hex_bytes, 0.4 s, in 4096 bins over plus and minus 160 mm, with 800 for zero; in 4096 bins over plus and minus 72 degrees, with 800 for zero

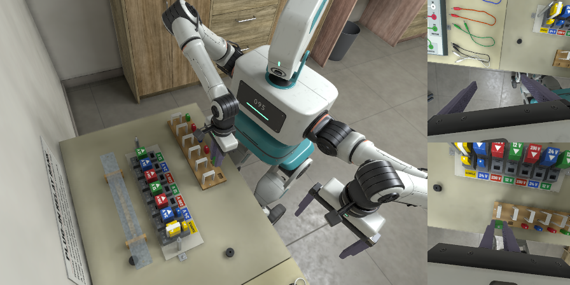R 87 813 540, 0 100 0, -46 1 89, 21. L 338 674 249, 0 100 0, -67 0 74, 128. Base. Camera 952, 8 80 60, 100 -10 0

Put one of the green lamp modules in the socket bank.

CFF88B875800800800EA9800800800800800800000800800800
